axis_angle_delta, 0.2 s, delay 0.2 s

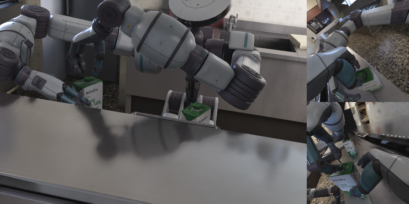R 605 -332 146, -65 45 -62, 57 82 0, 90, tips 21 3 154, 30 113 154, 6 113 155. L 555 -307 235, -1 0 -100, 32 95 0, 36, tips 22 -30 153, 30 -86 154, 6 -87 154. Camera 1692 130 689, -89 -16 -42, -21 97 8

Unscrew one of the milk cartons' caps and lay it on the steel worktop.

right position: -2.4 1.3 -2.2; rotation: 0.92 -0.38 0.13 0.1; gripper: 8.0; thumb: 0.0 0.4 0.0; index: 0.0 -0.6 0.0; middle: 0.0 -0.5 0.0
left position: 0.1 0.0 -1.5; gripper: 3.7; thumb: 0.0 0.1 0.0; index: 0.0 0.0 0.0; middle: 0.0 0.0 0.1
